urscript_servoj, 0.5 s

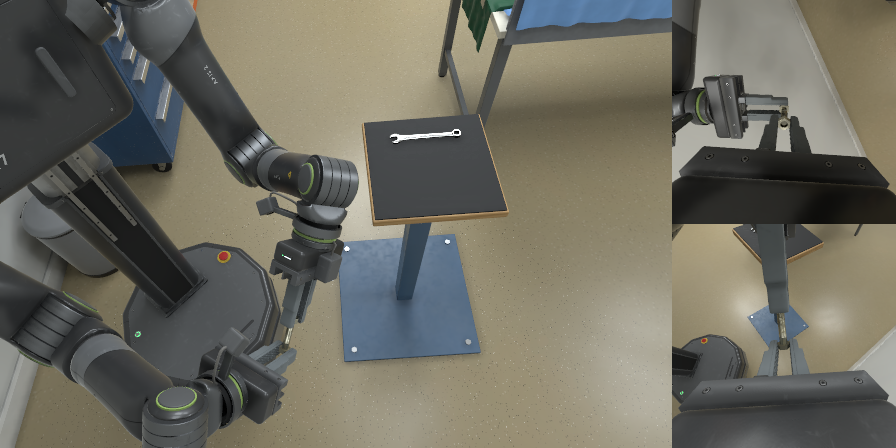R joints 34 -8 80 41 -102 100, 547 31 158, -7 70 -71, 97 21 11, 16. L joints 24 4 105 -133 100 -149, 533 78 199, 22 -68 -69, 0 71 -70, 16. Torso joints 819. Camera 751 -19 824, -38 35 -86, 74 67 -5
servoj([0.5906, -0.1464, 1.3928, 0.7070, -1.7870, 1.7494]) # right
rq_move(219) # right
servoj([0.4104, 0.0716, 1.8361, -2.3172, 1.7465, -2.5974]) # left
rq_move(218) # left
set_torso([0.819])

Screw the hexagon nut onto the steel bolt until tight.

servoj([0.5907, -0.1477, 1.3926, 0.7036, -1.7850, 1.7513]) # right
rq_move(254) # right
servoj([0.4100, 0.0746, 1.8318, -2.3075, 1.7450, -2.6388]) # left
rq_move(183) # left
